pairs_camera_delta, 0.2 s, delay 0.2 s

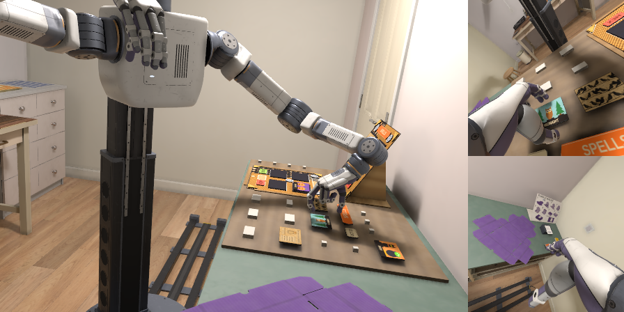R -163 -177 731, -10 96 26, 63 27 -73, 96, tips 15 -12 123, 21 106 124, 4 106 125, -13 107 122, -28 104 102. L 285 160 1248, -10 96 27, 99 9 4, 69, tips 15 -5 124, 23 -88 125, 6 -89 125, -10 -40 66, -21 -39 59. Base. Camera 517, 10 -96 -26

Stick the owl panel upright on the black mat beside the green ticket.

R: position x=+0 y=+0 z=+0 thumb thumb_x=+0 thumb_y=+0 thumb_z=+0 | L: position x=+0 y=+0 z=+0 rotation rx=+0.0 ry=+0.0 rz=-0.1 grip=+1 thumb thumb_x=+0 thumb_y=+1 thumb_z=+0 index index_x=+0 index_y=+0 index_z=+0 middle middle_x=+0 middle_y=+0 middle_z=+0 ring ring_x=+0 ring_y=+0 ring_z=+0 little little_x=+0 little_y=+0 little_z=+0 | base forward=-44 left=+45 turn_left=-7.8
